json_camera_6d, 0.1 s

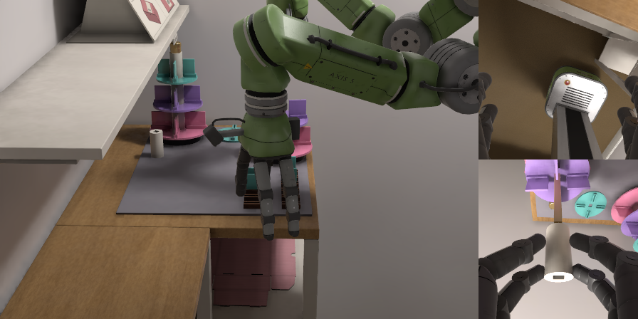R 105 -283 1800, -2 60 80, -100 3 -5, 22, tips 18 -19 147, 18 19 147, -18 21 147, -18 -21 147. L 39 70 1132, 1 93 38, -26 -36 90, 126, tips 18 74 147, 18 -74 147, -18 -74 147, -18 74 147. Base. Camera 721, -1 -93 -37
{"right": {"position": [0.105, -0.283, 1.800], "rotation": [0.055, 0.797, -0.601, -0.998, 0.030, -0.051], "gripper": 0.022, "thumb": [0.018, -0.019, 0.147], "index": [0.018, 0.019, 0.147], "middle": [-0.018, 0.021, 0.147], "ring": [-0.018, -0.021, 0.147]}, "left": {"position": [0.039, 0.070, 1.132], "rotation": [-0.966, 0.108, -0.237, -0.260, -0.361, 0.896], "gripper": 0.126, "thumb": [0.018, 0.074, 0.147], "index": [0.018, -0.074, 0.147], "middle": [-0.018, -0.074, 0.147], "ring": [-0.018, 0.074, 0.147]}, "base": [0.000, 0.000, 0.000]}

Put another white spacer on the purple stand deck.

{"right": {"position": [0.105, -0.271, 1.805], "rotation": [0.054, 0.798, -0.600, -0.998, 0.030, -0.050], "gripper": 0.022, "thumb": [0.018, -0.020, 0.147], "index": [0.018, 0.019, 0.147], "middle": [-0.018, 0.005, 0.141], "ring": [-0.018, -0.004, 0.141]}, "left": {"position": [0.039, 0.070, 1.132], "rotation": [-0.966, 0.108, -0.237, -0.260, -0.361, 0.896], "gripper": 0.126, "thumb": [0.018, 0.074, 0.147], "index": [0.018, -0.074, 0.147], "middle": [-0.018, -0.074, 0.147], "ring": [-0.018, 0.074, 0.147]}, "base": [0.000, 0.000, 0.000]}
